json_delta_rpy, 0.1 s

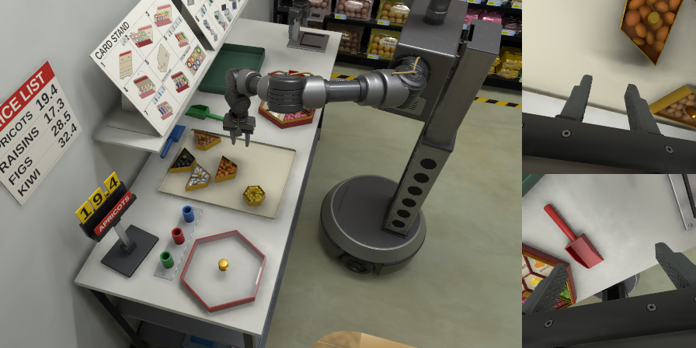R 589 -241 204, 0 0 -100, -17 -98 0, 110. L 569 405 100, 0 0 -100, 98 21 0, 42. Base. Camera 69 1313 1186, 26 -57 -78, -91 -41 -1

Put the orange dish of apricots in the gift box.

{"left": {"position": {"x": 4.4, "y": 20.9, "z": -3.6}}}
